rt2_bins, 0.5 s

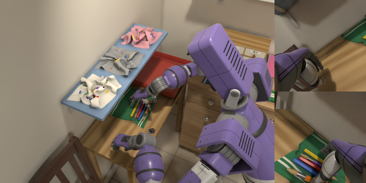R 564 -80 40, -1 1 -100, 99 10 0, 93, tips 15 -8 124, 22 101 126, 4 101 126, -13 101 122. L 518 209 63, 18 0 -98, -98 0 -18, 22, tips 15 -28 124, 21 -65 126, 4 -65 125, -12 -66 122. Base. Camera 117 732 1168, 34 -59 -73, -89 -46 -4

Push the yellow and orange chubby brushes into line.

0 128 130 112 128 128 128 7 128 128 128 128 128 128 128 128 128 128 128 128 128 128 128 128 128 128 195 128 128 128 128 128 128 128 128 128 128 128 128 128 128 128
